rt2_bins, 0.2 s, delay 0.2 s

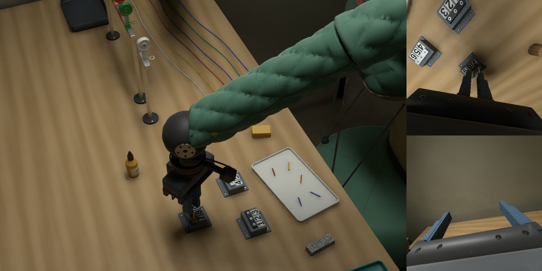R 815 41 380, 93 35 -7, 34 -93 -14, 110. L 737 487 57, 0 0 -100, 76 65 0, 14. Camera 859 1313 1114, -13 -69 -72, -97 22 -4

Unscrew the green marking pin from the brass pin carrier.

0 128 128 128 128 128 128 0 128 128 126 128 128 44 144
